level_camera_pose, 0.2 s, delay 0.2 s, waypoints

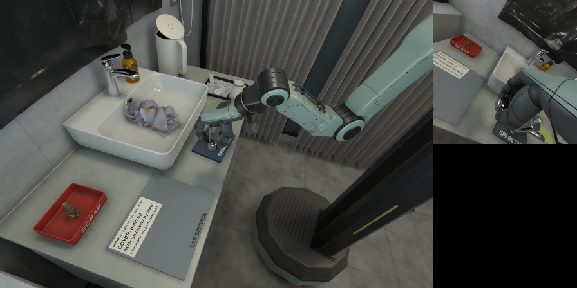R 36 498 465, -1 100 0, -93 -1 37, 30, tips 19 29 149, 32 78 150, 9 80 150, -13 52 68. Base. Camera 684, 7 74 67, 100 -10 0
R509624366499600500407499537030t500500500i500500500m500500500r500500500 B500500500

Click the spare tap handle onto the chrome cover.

R511621379500600500405500532016t502526493i498486496m499489496
